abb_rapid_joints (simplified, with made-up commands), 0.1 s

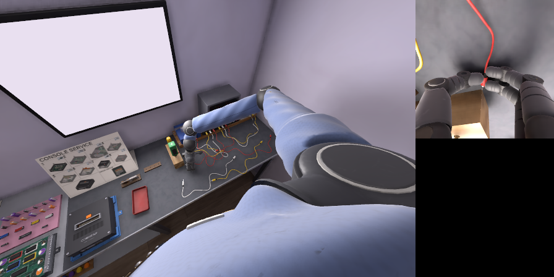R joints 64 40 -101 105 -61 -25 -13, 607 -156 6, 3 10 -99, -95 31 0, 2, tips 0 -14 159, 15 11 160, -15 11 160. Torso joints 938. Base. Head -29 52. Camera 123 -43 927, 54 -29 -79, -48 -88 0
MoveAbsJ [64.2,40.2,-101.3,105.4,-61.0,-25.4,-13.1], v10, fine, tool0;
g_MoveTo 2.3;
Set_thumb [0.0,-13.6,158.6];
Set_index [15.2,10.8,160.0];
Set_middle [-15.2,11.4,160.1];
Set_torso [938.3];
Set_base [0.0,0.0,0.0];
Set_head [-28.6,51.6];

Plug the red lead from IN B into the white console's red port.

g_MoveTo 0.0;
Set_thumb [0.0,3.7,147.5];
Set_index [15.2,-3.5,152.2];
Set_middle [-15.2,-2.7,152.1];
Set_head [-28.7,51.6];
